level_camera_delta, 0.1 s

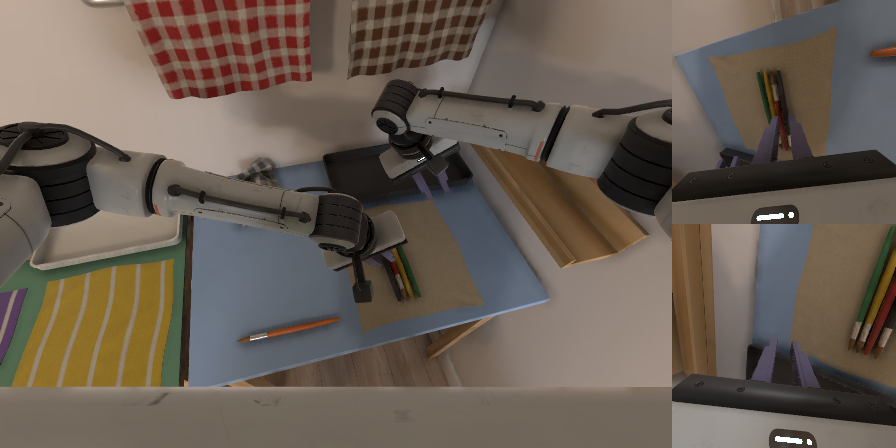R 218 493 425, 49 86 12, -84 51 -20, 25. L 96 537 281, 37 89 27, -88 43 -19, 18. Base. Head 0 56. Camera 574, 0 83 56, 100 0 0

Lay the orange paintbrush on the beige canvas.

R500500500 L491491495500505502503 B500500500
